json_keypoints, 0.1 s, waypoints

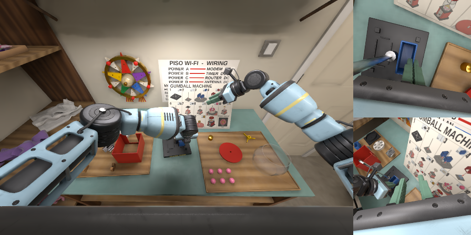R 612 -172 274, 35 63 -70, 87 -49 0, 29. L 522 -43 62, 33 4 -94, 14 -99 1, 2. Base. Head 0 44. Camera 120 0 627, 72 0 -70, 0 -100 0
{"right": {"points": [569.6, -247.6, 357.3, 590.0, -160.3, 273.8, 633.0, -184.4, 273.7]}, "left": {"points": [482.4, -47.9, 175.4, 523.7, -53.8, 62.4, 520.6, -32.2, 62.2]}, "base": [0.0, 0.0, 0.000], "head": [0.000, 0.770]}

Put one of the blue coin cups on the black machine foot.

{"right": {"points": [568.8, -246.7, 357.5, 589.9, -159.7, 273.9, 632.5, -184.4, 273.4]}, "left": {"points": [482.7, -48.2, 171.9, 523.6, -53.4, 58.8, 520.8, -33.6, 58.6]}, "base": [-0.7, 0.0, 0.000], "head": [-0.008, 0.768]}
